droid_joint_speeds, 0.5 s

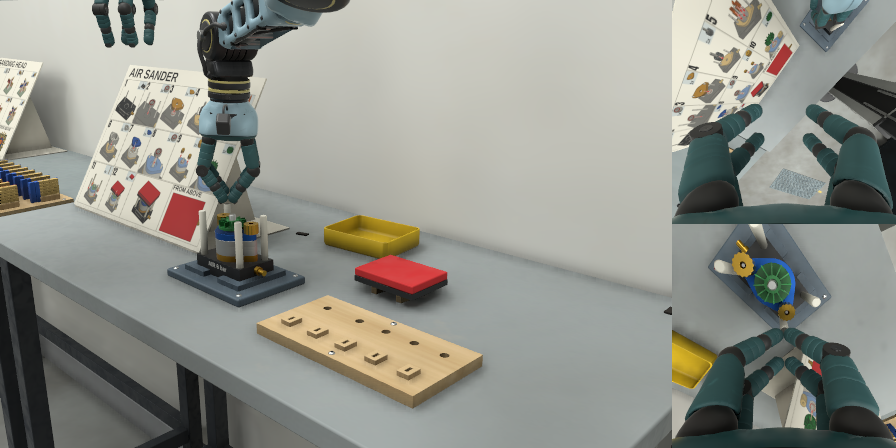R joints 67 15 -98 87 -110 73 117, 410 6 997, -3 5 -100, -75 66 5, 0, tips 18 -8 131, 19 8 132, -19 9 131, -19 -8 131. L joints 93 61 -90 129 -87 91 -74, 373 191 1214, 0 0 -100, -79 -61 0, 44, tips 19 30 131, 19 -30 131, -19 -31 131, -19 30 131. Torso joints 930. Base. Camera -198 -835 1258, 67 68 -29, 71 -70 -1

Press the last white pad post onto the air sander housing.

[-0.02, -0.01, -0.01, -0.04, -0.01, -0.02, -0.01, 1.00, 0.000, 0.007, -0.003, 0.000, -0.010, -0.005, 0.000, -0.009, -0.004, 0.000, 0.013, -0.004, 0.00, 0.00, 0.00, 0.00, 0.00, 0.00, 0.00, 0.61, 0.000, 0.000, 0.000, 0.000, 0.000, 0.000, 0.000, 0.000, 0.000, 0.000, 0.000, 0.000, 0.000, 0.000, 0.000, 0.000]
